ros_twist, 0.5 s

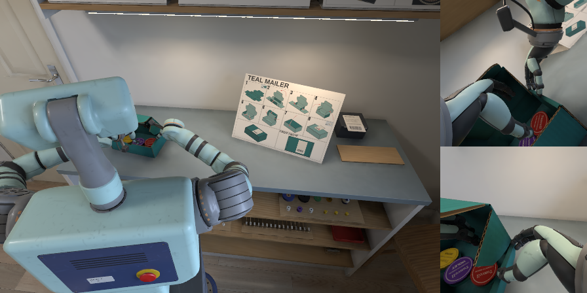R 587 -10 77, 25 62 -74, 90 -43 -6, 49, tips 13 8 104, 18 71 105, 3 70 105. L 557 65 105, 38 -26 -89, -74 49 -46, 65, tips 13 -1 105, 18 -78 105, 3 -78 105. Base. Camera -270 -193 820, 70 -7 -71, -11 -99 -1

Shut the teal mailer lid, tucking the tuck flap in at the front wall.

right_twist: {linear: {x: 0.000, y: 0.000, z: 0.000}, angular: {x: 0.00, y: 0.00, z: 0.00}}
right_gripper: {position: 0.051}
right_thumb: {thumb_x: 0.002, thumb_y: -0.001, thumb_z: 0.001}
right_index: {index_x: -0.001, index_y: 0.000, index_z: 0.003}
right_middle: {middle_x: 0.000, middle_y: 0.000, middle_z: 0.000}
left_twist: {linear: {x: -0.148, y: 0.051, z: 0.014}, angular: {x: -0.12, y: -0.20, z: 0.19}}
left_gripper: {position: 0.065}
left_thumb: {thumb_x: 0.000, thumb_y: 0.000, thumb_z: 0.000}
left_index: {index_x: 0.000, index_y: 0.000, index_z: 0.000}
left_middle: {middle_x: 0.000, middle_y: 0.000, middle_z: 0.000}
cmd_vel: {linear: {x: 0.000, y: 0.000}, angular: {z: 0.000}}
